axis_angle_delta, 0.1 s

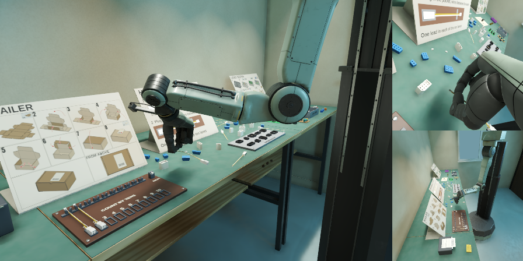R 433 -192 858, 0 -4 -100, -51 -86 4, 0, tips 23 49 128, 26 63 130, 8 54 76, -14 51 67. Base. Camera 427 632 1157, -7 -96 -26, -100 8 -2

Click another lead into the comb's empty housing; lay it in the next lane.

position: 0.4 0.9 -3.1; rotation: 0.52 0.11 -0.84 3.0; thumb: 0.0 0.4 -0.2; index: 0.1 -0.5 -0.3; middle: 0.0 0.0 0.0; ring: 0.0 0.0 0.0
base: 0.0 0.0 0.0
